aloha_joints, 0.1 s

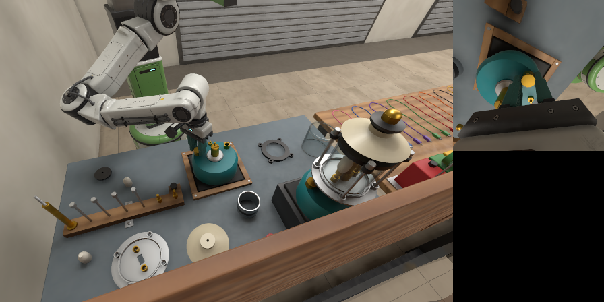R joints 74 63 -89 124 -113 105 115, 659 -53 100, 0 -1 -100, -93 -37 0, 28. Torso joints 441. Base. Camera 1107 -257 637, -54 39 -75, 55 83 4
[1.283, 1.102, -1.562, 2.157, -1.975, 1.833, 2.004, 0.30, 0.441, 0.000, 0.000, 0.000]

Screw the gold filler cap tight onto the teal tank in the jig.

[1.289, 1.085, -1.553, 2.156, -1.981, 1.844, 2.484, 0.00, 0.440, 0.000, 0.000, 0.000]
